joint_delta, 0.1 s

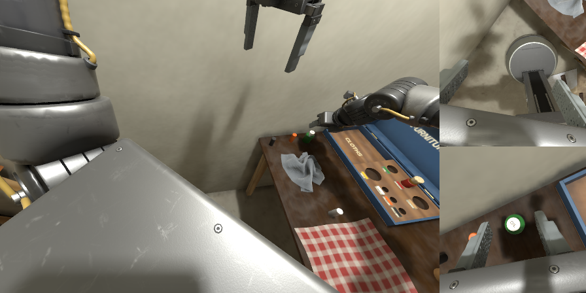R joints 98 10 -116 70 -44 -1 -56, 722 -63 115, 44 25 -87, 49 -87 0, 56. L joints 154 15 -121 100 -70 58 148, 440 150 452, 0 0 -100, -34 -94 0, 110. Torso joints 705. Head 35 55. Camera 110 42 590, 47 33 -82, 57 -82 0

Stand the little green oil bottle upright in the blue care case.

R498496501496505501493502
